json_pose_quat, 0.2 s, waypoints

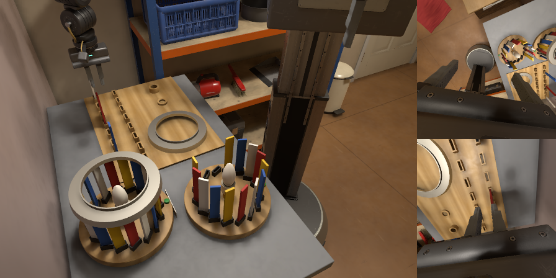R 154 -707 216, 0 0 -100, 54 -84 0, 20. L 457 -2 546, 0 0 -100, 0 -100 0, 110. Base. Camera 954 -221 759, -72 -10 -68, -14 99 0
{"right": {"position": [0.154, -0.707, 0.216], "rotation": [0.002, -0.959, -0.282, 0.001], "gripper": 0.020}, "left": {"position": [0.457, -0.002, 0.546], "rotation": [0.001, -1.000, -0.001, 0.000], "gripper": 0.110}, "base": [0.000, 0.000, 0.000]}

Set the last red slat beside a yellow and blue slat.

{"right": {"position": [0.146, -0.726, 0.191], "rotation": [0.000, -0.954, -0.301, 0.001]}, "left": {"position": [0.457, -0.001, 0.546]}}
